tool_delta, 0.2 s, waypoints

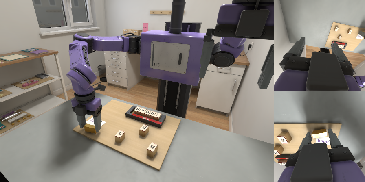R -181 398 465, 0 100 0, -95 0 30, 60. L 189 108 279, 0 100 0, -88 0 47, 94. Camera 436, 0 46 89, 100 -1 0

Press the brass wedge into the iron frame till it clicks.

R500500500500500500460 L500500500
